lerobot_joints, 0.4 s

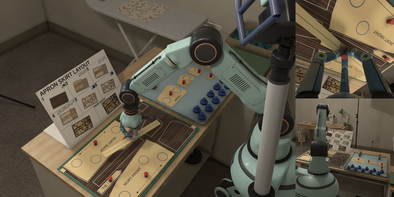R joints -26 34 96 -6 43 -60, 456 231 96, -1 -1 -100, 0 100 -1, 8, tips 0 -13 145, 10 5 146, -11 6 146. Torso joints 260. Base. Camera -141 919 1126, 45 -60 -67, -80 -60 0
{"j1.pos": -26.0, "j2.pos": 34.2, "j3.pos": 95.6, "j4.pos": -6.1, "j5.pos": 43.1, "j6.pos": -59.5, "grip.pos": 6, "thumb_x.pos": 0.0, "thumb_y.pos": -13.0, "thumb_z.pos": 145.5, "index_x.pos": 10.0, "index_y.pos": 5.2, "index_z.pos": 145.8, "middle_x.pos": -10.9, "middle_y.pos": 6.0, "middle_z.pos": 145.8, "t1.pos": 259.6, "forward.pos": 0.0, "left.pos": 0.0, "turn_left.pos": 0.0}

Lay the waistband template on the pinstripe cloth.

{"j1.pos": -32.6, "j2.pos": 41.7, "j3.pos": 85.6, "j4.pos": -6.8, "j5.pos": 46.0, "j6.pos": -67.7, "grip.pos": 0, "thumb_x.pos": 0.0, "thumb_y.pos": -1.3, "thumb_z.pos": 139.6, "index_x.pos": -4.6, "index_y.pos": -2.6, "index_z.pos": 136.4, "middle_x.pos": 4.3, "middle_y.pos": -2.2, "middle_z.pos": 136.2, "t1.pos": 259.6, "forward.pos": 0.0, "left.pos": 0.2, "turn_left.pos": 0.0}
